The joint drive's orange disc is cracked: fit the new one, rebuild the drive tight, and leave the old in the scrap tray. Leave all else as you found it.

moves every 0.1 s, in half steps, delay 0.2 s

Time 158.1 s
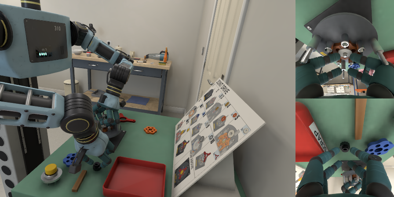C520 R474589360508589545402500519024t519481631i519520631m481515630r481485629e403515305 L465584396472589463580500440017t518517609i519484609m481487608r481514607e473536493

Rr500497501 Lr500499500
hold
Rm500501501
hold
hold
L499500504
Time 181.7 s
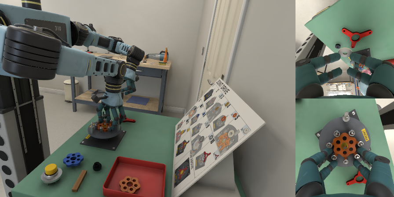C520 R473584406494600495422499563059t519463631i519538631m481530630r481472630e446512340 L476569452472588462580500440017t519517609i519484609m481487607r481513608e453517539

R496460499t500506500i500494500m500495501r500505501 L491484464
R497446497503496497500t500512500i500488500m500489501r500512500 L485482434
R497434489508492494500t500512500i500488500r500512500 L480484404
R498416460518482488500t500512500i500488500m500494500r500507500 L475492379499500498500
R495412426526472482500t500505500i500494500m500495500r500505500 L472498364
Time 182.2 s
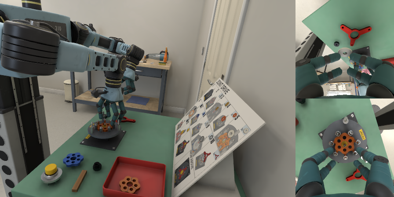C520 R473578406494600495422498562049t519468631i519533631m481528631r481471631e446509339 L475568448472588462580500440017t519517609i519484609m481487607r481513608e455519537

R496444383532466480500t500505500i500494500 L469506355
R496492352537462477500t500502499i500497499m500496499r500503499 L469512353
R499542336541460480500t500503499i500494498m500495498r500505498 L469520355499498498500
R501574337541460480500i500497499m500497499r500503499 L470530359499498496500i500504497m500501500
R498590352540460482500t500502500i500496499m500496499r500504499 L472542374
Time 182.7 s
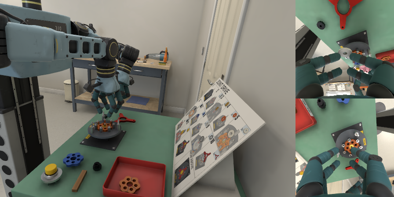C520 R473565392505599512412498548025t519480631i519521631m481519631r481480631e431505319 L470568423472588462580500440016t519517609i519484609m481487607r481513608e469527517

R499592373540462484500 L477552394i500505497r500499499
R499582404532470488500r500502500 L484552427
R499564435523478492500t500499501i500502501m500504501r500497501 L491548456
R499540465 L495534482
hold
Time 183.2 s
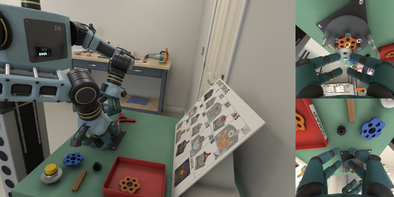C520 R473581364508591541403499523018t519482630i519517630m481515630r481485630e404513305 L465575398473589463580499440016t519517609i519484609m481488607r481512607e474533495

R499506498501498498500m500502501r500498501 Lt500498499i500504497r500501500
R498500499 Li500503498m500499501r500501501
L499500502
hold
hold
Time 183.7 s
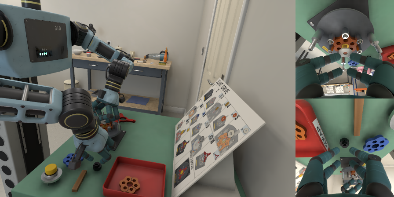C520 R473586360508588547401500517022t519481631i519519631m481519631r481481631e402514305 L465580396474589462580498441016t519517609i519484609m481488607r481512607e473535493

hold
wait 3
R500498506 L498500506
R500498508 L500500506
hold
L499498504
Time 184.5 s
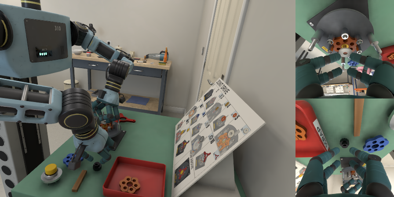C520 R473586360508588547401500517022t519481631i519519631m481519631r481481631e402514305 L465580396474589462581498441016t519517609i519484609m481487608r481513608e473535493

hold
hold
R498506499 L498504501502500499500
R496514499 L496510501505500497500
R496520499 L496516501
R498520501 L498516501505500497500
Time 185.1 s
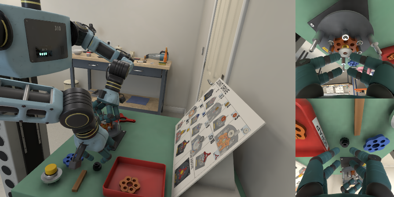C520 R473586360508588547401500517022t519481631i519519631m481519631r481481631e402515305 L465580396474589462581498441016t519517609i519484609m481487608r481513608e473535493

R498516501 L499516502502500499500
L499514502
R499504502
hold
hold
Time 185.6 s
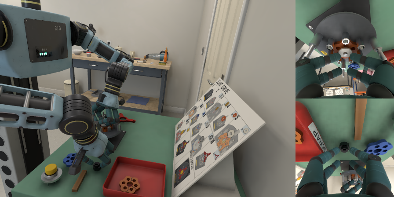C520 R473590360508588547401500517022t519481631i519519631m481519631r481481631e403516305 L465583396475590465580499441016t519517609i519484609m481487608r481513608e473536492

hold
Rt500505500i500496500m500495500r500505500
hold
Rt500505500i500496500m500495500r500505500
Rt500504500i500496500m500496500r500504500
Rt500503498i500496498m500496498r500504498
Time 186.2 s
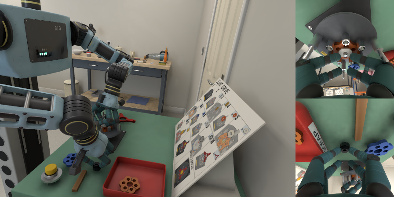C520 R473590360508588547401500517016t519485631i519516631m481516631r481484631e403516305 L465584396475590465580499441016t519517609i519484609m481487608r481513608e473536492

Rt500503498i500495498m500496498r500504498
Rt500505498i500494498m500495498r500505498
hold
Rm500498500r500502500
hold
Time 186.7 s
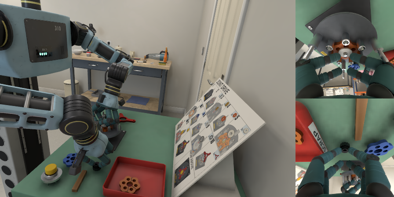C520 R473590360508588547401500517013t519486631i519515631m481510629r481490629e403516305 L465584396475590465580499441016t519517609i519484609m481487608r481513608e473536492

hold
L499502502i500501500
Lt500500499i500499500
R497498503 Lt500502500i500498500m500498500r500502500
R497494503 L497500503t500505500i500496500m500495500r500505500
R497490503 L497496503i500496500
